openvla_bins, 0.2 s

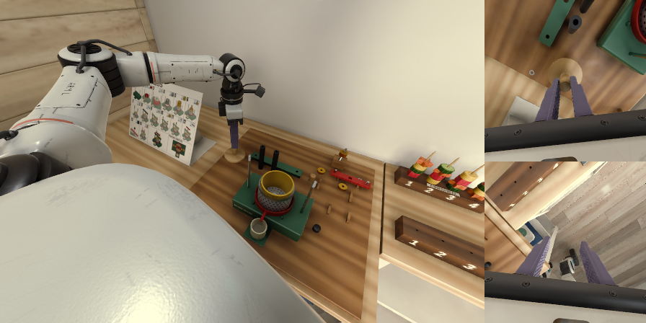R 496 238 250, 0 71 71, 24 68 -69, 60. L -29 -70 661, 0 71 71, 15 70 -70, 21. Base. Head 46 45. Camera 550, 0 -71 -71

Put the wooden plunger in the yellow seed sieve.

128 128 128 128 128 128 120 135 111 97 128 128 128 24 128 128 128 128 128
